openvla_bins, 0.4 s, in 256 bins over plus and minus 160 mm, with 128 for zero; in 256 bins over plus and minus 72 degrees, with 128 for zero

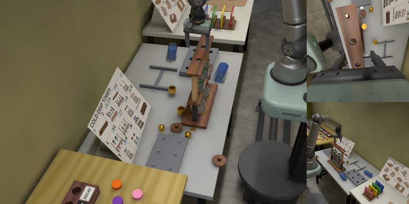R 195 -251 1496, 9 74 67, -92 -19 33, 77. Camera 1217, -8 -74 -67

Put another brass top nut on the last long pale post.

72 168 106 128 138 134 124
